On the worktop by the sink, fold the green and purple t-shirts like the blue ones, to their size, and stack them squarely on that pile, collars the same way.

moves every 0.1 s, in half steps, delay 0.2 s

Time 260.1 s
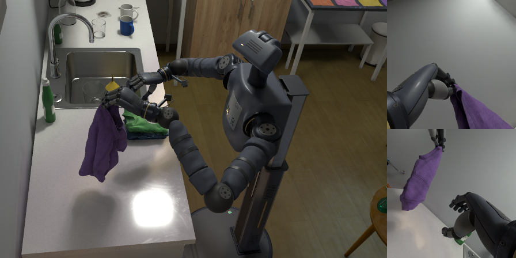C542 R472794615446576465436435458058t515510624i521583625m504583625r487583622l472585609e523816711 L452750552417551523549586487000t516460625i522448626m503451626r487453622l473451610e549778478

hold
hold
hold
hold
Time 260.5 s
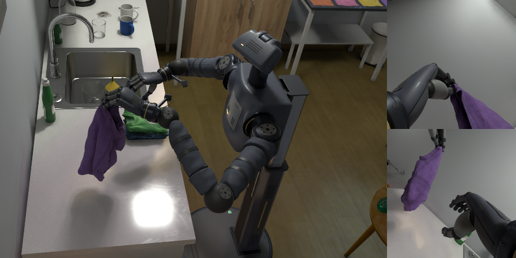C542 R472794615446576465436436458058t515510624i521583625m504583625r487583622l472585609e523816711 L452750552417551523549586487000t516460625i522448626m503451626r487453622l473451610e549778478

hold
hold
hold
hold
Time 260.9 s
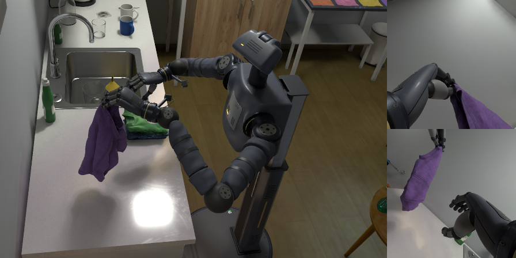C542 R472794615446576465436436458058t515510624i521583625m504583625r487583622l472585609e523816711 L452750551417551523549586487000t516460625i522448626m503451626r487453622l473451610e549778478

hold
hold
hold
Rm500501500r500501500l500501500
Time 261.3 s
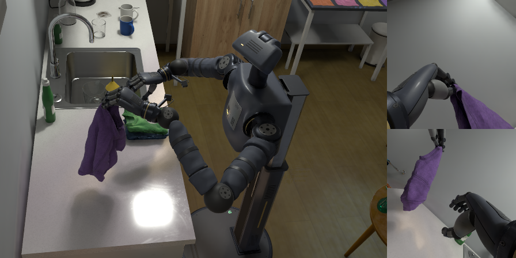C542 R472794615446576465436436458058t515510624i521583625m504583625r487583622l472585609e523816711 L452750552417551523549586487000t516460625i522448626m503451626r487453622l473451610e549778478

R498500496496502500500t500498500i500502500m500503500r500503500l501502500 L498498501500498500500
R496498493492502502500 L497498504500496500500
R493498490487504502500l500501500 L496498506500492500500
R489498487485506501500 L496496511498490501500
R488496484480508501500 L495496513498488501500e480490514
R488494479477508502500 L494496514500486500500e476490519
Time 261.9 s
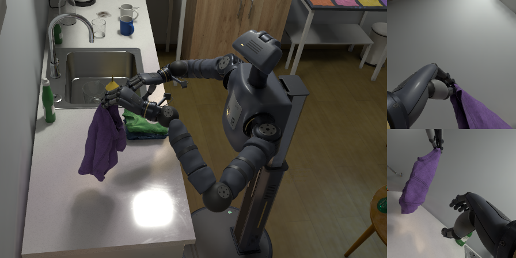C542 R471793614445574462436433463062t515509624i521585625m504585625r487586622l473588609e523818709 L452749552416551520549586489000t516460625i522448626m503451626r487453622l473451610e548778479

R489494478475510503500 L493496512500486500500
R488494479475510503500 L495494512500486500500
R489492481477510502500 L495494512500484500500
R489492481477510502500 L494494514499484503500
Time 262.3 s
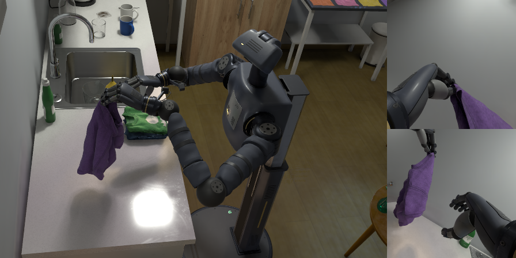C542 R468792610442568455435428476062t515509624i521585625m504586625r487586622l472588609e524826701 L451749554415551513550586493000t516460625i522448626m503452626r487453622l473451610e543777483

R490490480475510503500 L492496515499486503500
R490492480475508503500 L493496512500486500500
R493492481477508502500e510534453 L493496512500484500500
R493492481477510502500e511532450 L494494514500484500500
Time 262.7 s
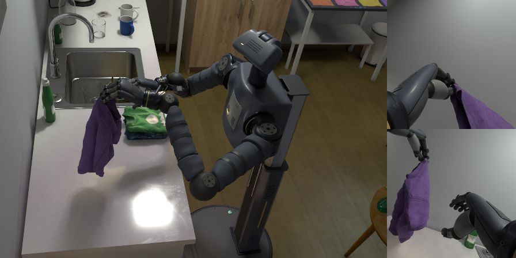C542 R466790606437558448435424495062t515509624i521585625m504586625r487586622l472588609e526835691 L449748557413550503550587498000t516460625i522448626m503452626r487453622l473451610e537776488

R494490483476510505500 L494494514500486500500
R494490483475510503500 L494494514500486500500
R496490482477510502500 L494496514500486500500
R496488482477508502500 L493494512500486500500
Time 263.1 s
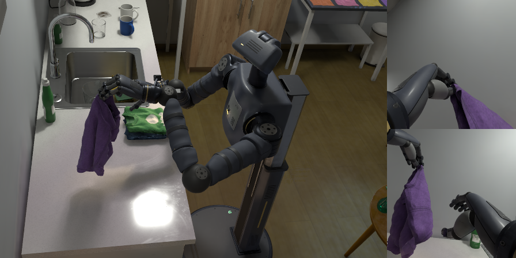C542 R463787601431545442438423515062t515509624i521585625m504586625r487586622l472588609e529843680 L447746559414550492550587504000t516460625i522448626m503452626r487453622l473451610e531775495

R496488482475508503500 L493496512500486500500
R496486482475510503500e512514452 L494496514500486500500
R497488484477510502500e499504467 L494496514500486500500
R497486484477510502500e495500471 L491494513498484501500
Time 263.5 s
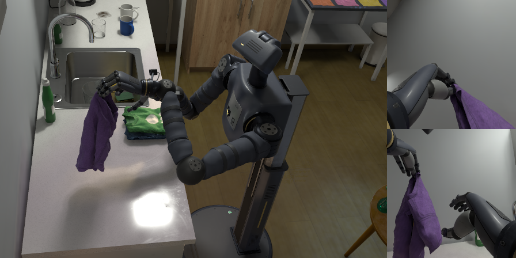C542 R462785597427533440440427533062t515509624i521585625m504586625r487586622l472588609e534848667 L445746562415550484549587510000t516460625i522448626m503452626r487453622l473451610e526773501

R497486484475510503500e493498472 L491494513498486501500
R497484484475508503500e490496474 L493494512500486500500
R498484483477508502500e487494473 L493496512502486499500
R499484485477508502500e484492472 L494496514500486500500
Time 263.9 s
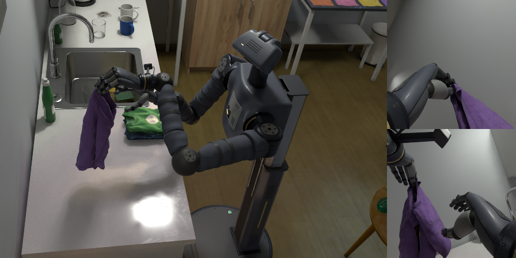C542 R461781593422520441445433550062t515509624i521585625m504586625r487586622l472588609e533849660 L444745564417550474548587514000t516460625i522448626m503452626r487453622l473451610e522771508

R498486487479508502500e486492476 L495496512500488500500
R499488489481508502500e489492477 L496496511500490500500
R500488491486506503500e490492485 L497496508500492500500
R501492493492504502500e489494492 L498498505500494500500
